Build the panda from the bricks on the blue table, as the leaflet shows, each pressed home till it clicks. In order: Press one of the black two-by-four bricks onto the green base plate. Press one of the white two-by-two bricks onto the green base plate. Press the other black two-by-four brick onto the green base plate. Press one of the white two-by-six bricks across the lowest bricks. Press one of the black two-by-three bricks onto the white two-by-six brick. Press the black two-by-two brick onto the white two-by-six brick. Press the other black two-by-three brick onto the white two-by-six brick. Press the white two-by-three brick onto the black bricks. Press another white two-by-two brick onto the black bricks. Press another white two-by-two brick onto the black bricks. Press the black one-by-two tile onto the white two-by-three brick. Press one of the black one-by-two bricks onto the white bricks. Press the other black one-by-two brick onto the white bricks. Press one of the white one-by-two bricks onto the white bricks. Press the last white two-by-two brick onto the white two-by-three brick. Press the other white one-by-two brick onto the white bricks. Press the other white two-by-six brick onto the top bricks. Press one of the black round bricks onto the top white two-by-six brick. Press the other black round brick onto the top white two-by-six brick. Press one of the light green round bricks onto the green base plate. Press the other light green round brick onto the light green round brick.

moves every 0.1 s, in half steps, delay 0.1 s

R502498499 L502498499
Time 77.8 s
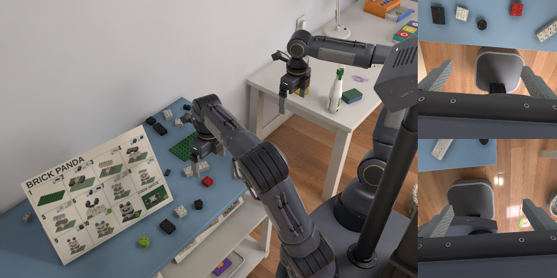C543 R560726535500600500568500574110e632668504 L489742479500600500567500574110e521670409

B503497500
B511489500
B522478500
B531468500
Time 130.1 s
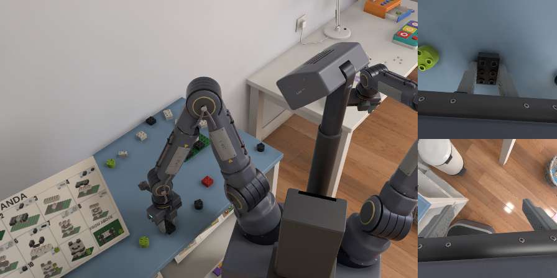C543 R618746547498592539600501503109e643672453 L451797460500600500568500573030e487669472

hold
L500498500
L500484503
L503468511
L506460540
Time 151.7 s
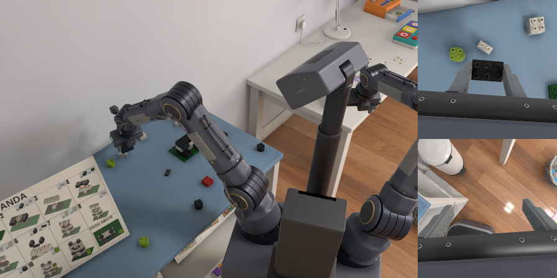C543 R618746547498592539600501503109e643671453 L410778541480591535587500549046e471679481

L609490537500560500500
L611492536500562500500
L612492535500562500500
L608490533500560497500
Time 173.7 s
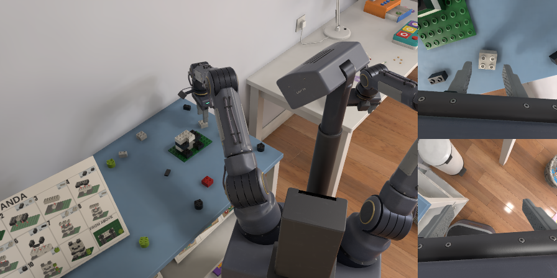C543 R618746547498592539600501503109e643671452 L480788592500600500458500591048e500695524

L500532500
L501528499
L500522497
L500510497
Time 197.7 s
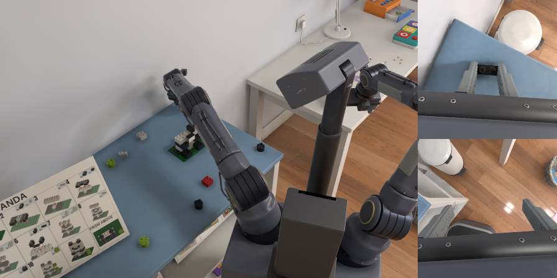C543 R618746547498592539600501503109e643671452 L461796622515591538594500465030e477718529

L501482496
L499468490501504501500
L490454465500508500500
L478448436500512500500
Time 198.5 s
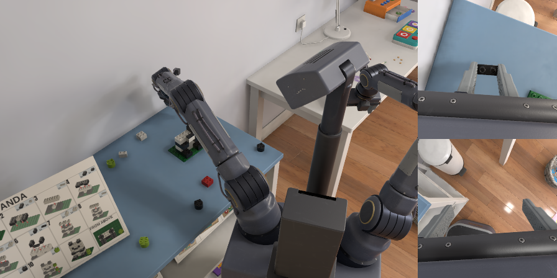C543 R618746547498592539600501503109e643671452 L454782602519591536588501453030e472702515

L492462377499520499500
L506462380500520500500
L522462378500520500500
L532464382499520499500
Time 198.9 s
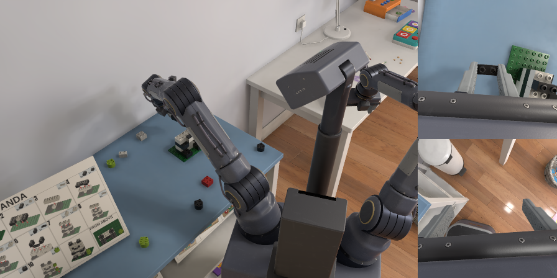C543 R618746547498592539600501503109e643671453 L453775577524591533581501441030e470687497

L535472394499518499500
L532482411499516499500
L524494436499512499500
L514502460
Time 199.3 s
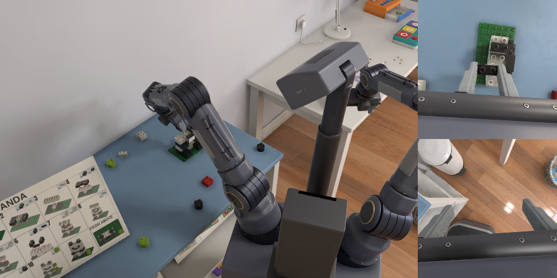C543 R618746547498592539600501503109e643672453 L459770557528591530573500432030e477676482

L506504483500504500500
L501502493500502500500
hold
hold
hold
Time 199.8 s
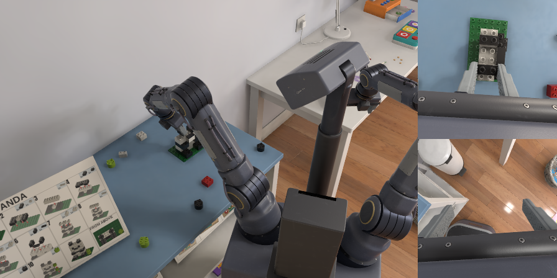C543 R618746547498592539600501503109e643672453 L460771553529591529571500430030e478675480

L499508499
L499516499
L499516499500498500500
L501506499
L500500497
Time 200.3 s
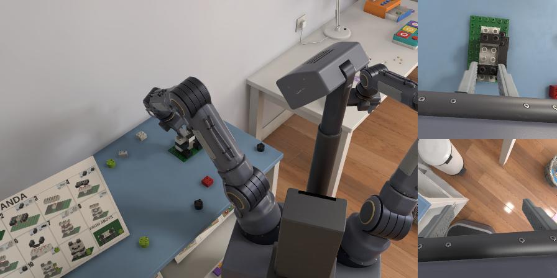C543 R618746547498592539600501503109e643671453 L460773553529591529572500430030e477676481

L499500496
L500500494
L504502496
L504506499
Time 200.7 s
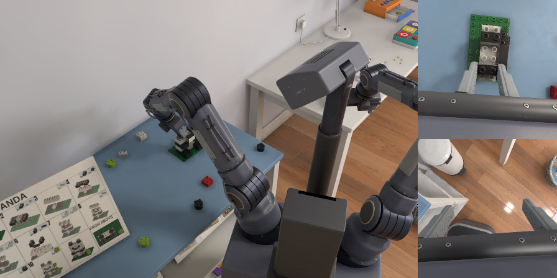C543 R618746547498592539600501503109e643671453 L460774553529591529572500431030e477676481

L504512499
L504514499
hold
hold
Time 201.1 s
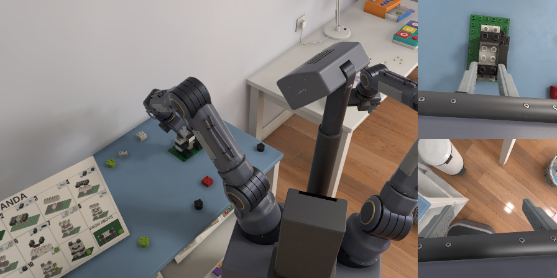C543 R618746547498592539600501503109e643671453 L460774553529591530572500431030e477676481

L503516497
L503520497
hold
hold
L504522499
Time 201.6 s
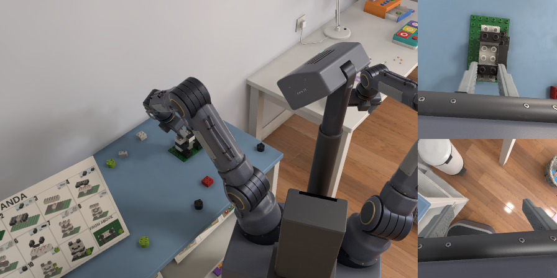C543 R618746547498592539600501503109e643671453 L460774553529591530572500431030e477676481

L504526499
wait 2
L504516499
L504504499
L504496499
L504488499
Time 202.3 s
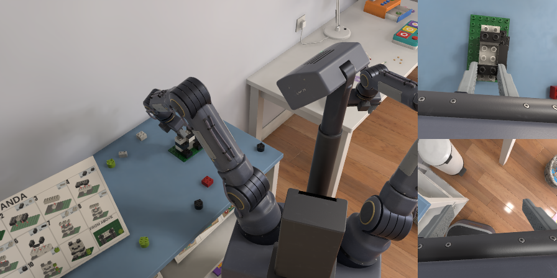C543 R618747547498592539600501503109e643672453 L460774553528591529572500431030e477676481

L501486499
L500490497
hold
hold
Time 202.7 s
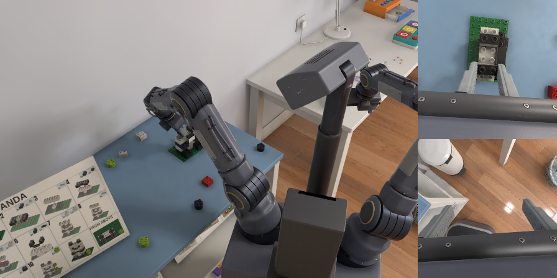C543 R618746547498592539600501503109e643672453 L460772553528591529572500431030e478675481

hold
L501502499
L500506500
L499508499
L499504496
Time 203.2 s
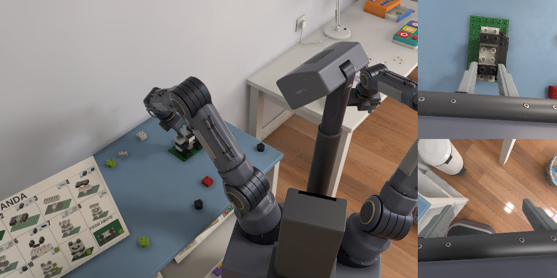C543 R618746547498592539600501503109e643671453 L460773553529591529572500431030e478676481

L501502496
L504500499
L504500501
L501500501
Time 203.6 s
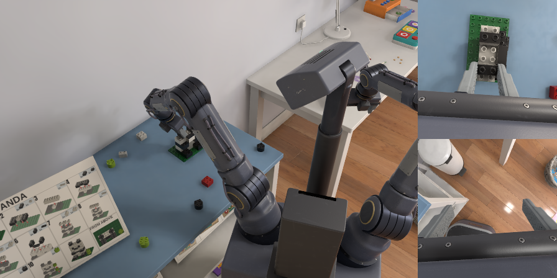C543 R618746547498592539600501503109e643671453 L460774553529591529572500431030e477676481

L499500499
L499500496
L499506496
L500512497
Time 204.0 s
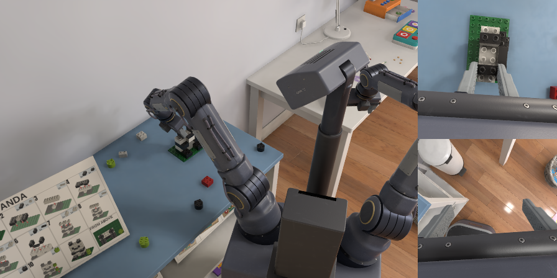C543 R618746547498592539600501503109e643671453 L460774553529591529572500430030e477676481

hold
L500506497
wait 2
L500502497
L500498497500500500510
hold
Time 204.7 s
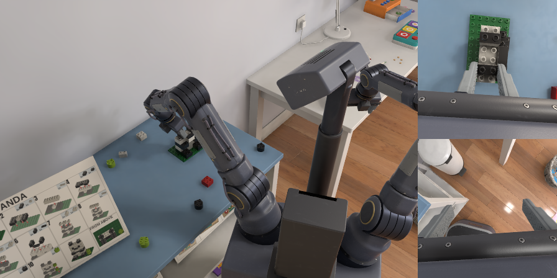C543 R618746547498592539600501503109e643672453 L460775553529591529572500430030e477676482

hold
hold
hold
hold
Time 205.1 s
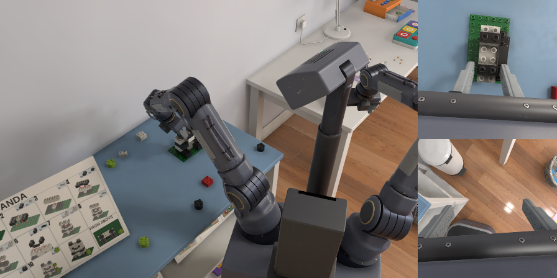C543 R618746547498592539600501503109e643672453 L460775553529591529572500430040e477676481

L501496499
L501484499
L499468499
L480462497496492501500
L458464495492484503503
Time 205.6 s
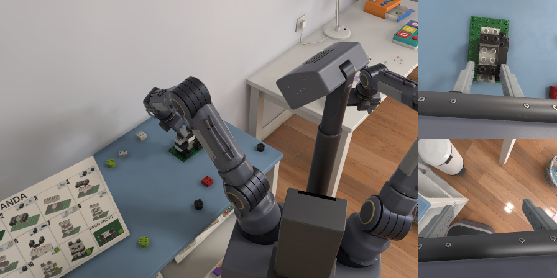C543 R618746547498592539600501503109e643671453 L460772553529591529572500431040e478675481

L432484492486468506500
L412508489479456507504
L395526489477452509500
L385534488479452507506
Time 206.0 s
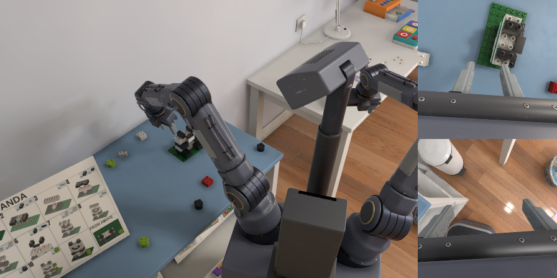C543 R618746547498592539600501503109e643671453 L447769552520595525585496447040e477676482

L381538487479454507500
L381538487479454507500
L387538487479454510500e455562546
L394538485479452510503
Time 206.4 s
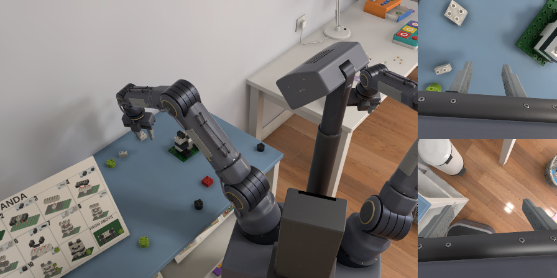C543 R618746547498592539600501503109e643671453 L422777550509599514598494479046e469686492

L408536488482458507500
L428530491486470506500
L455524492493482504500
L475518495497490503500
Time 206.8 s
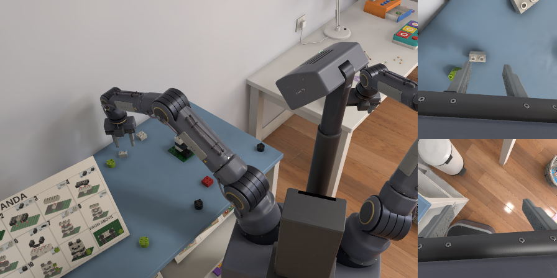C543 R618746547498592539600501503109e643672452 L403784548501600502600499509049e460700501

L489510497499496501500
hold
hold
hold
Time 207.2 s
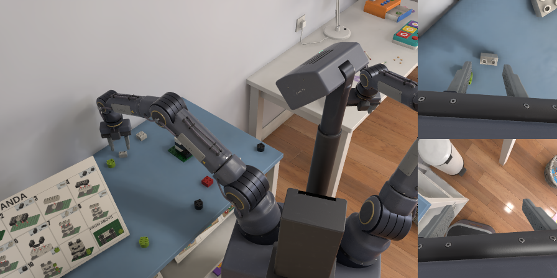C543 R618746547498592539600501503109e643672452 L399787548500600500599500513049e458704502

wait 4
L503508497500502500500
L506522497500504500500
L504530496500504500500
L504532496
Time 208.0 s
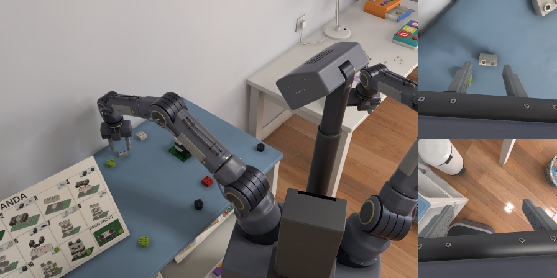C543 R618746547498592539600501503109e643672453 L400789547500600500599500512049e458704502

L503530497
L501524499
L500512497
L500502497501502501460
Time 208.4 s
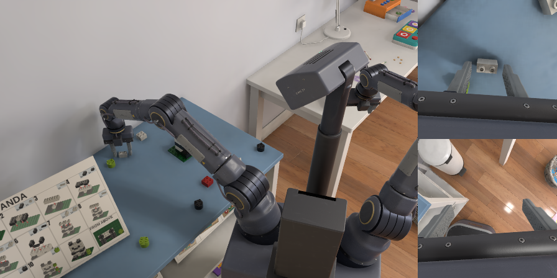C543 R618746547498592539600501503109e643672453 L400796547500600500599500511049e457706503

L501498499501502501460
L501496499500500500460
L501496499500498500460
L501498499500500500469
